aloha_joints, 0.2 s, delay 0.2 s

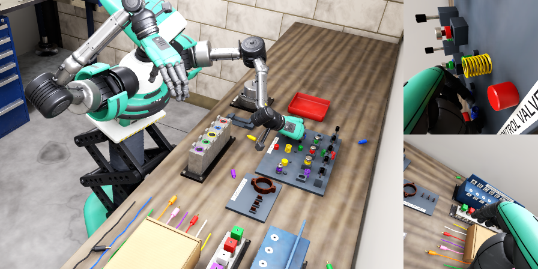R joints 153 58 -80 99 -80 109 -138, 429 -253 1239, 0 0 -100, 100 0 0, 96, tips 15 -12 123, 21 106 124, 4 106 125, -13 107 122, -28 104 102. L joints 122 30 -117 91 53 -103 54, 604 268 901, -21 76 -62, -97 -26 1, 12, tips 15 -28 124, 15 -66 125, 7 -43 74, -10 -40 66, -21 -39 60. Torso joints 152. Base. Camera 1051 -952 1744, -48 67 -57, 78 62 7
[2.127, 0.522, -2.043, 1.589, 0.925, -1.792, 0.942, 0.12, 0.015, -0.028, 0.124, 0.015, -0.066, 0.125, 0.007, -0.043, 0.074, -0.010, -0.040, 0.066, -0.021, -0.039, 0.060, 2.674, 1.019, -1.398, 1.721, -1.403, 1.899, -2.402, 1.00, 0.015, -0.012, 0.123, 0.021, 0.106, 0.124, 0.004, 0.106, 0.125, -0.013, 0.107, 0.122, -0.028, 0.104, 0.102, 0.152, 0.000, 0.000, 0.000]

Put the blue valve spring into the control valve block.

[2.131, 0.527, -2.041, 1.596, 0.928, -1.794, 0.940, 0.02, 0.015, -0.034, 0.124, 0.016, -0.058, 0.125, 0.007, -0.043, 0.074, -0.010, -0.040, 0.066, -0.021, -0.039, 0.060, 2.675, 1.018, -1.397, 1.720, -1.402, 1.900, -2.402, 1.00, 0.015, -0.012, 0.123, 0.021, 0.106, 0.124, 0.004, 0.106, 0.125, -0.013, 0.107, 0.122, -0.028, 0.104, 0.102, 0.152, 0.000, 0.000, 0.000]
